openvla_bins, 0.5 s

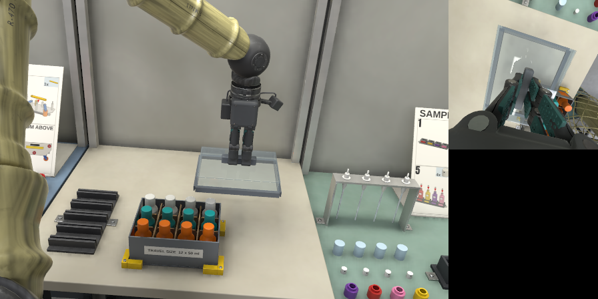R 36 13 960, -6 87 49, -3 49 -87, 16. Camera 639, 7 -88 -47

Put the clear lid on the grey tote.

58 153 72 128 127 128 3
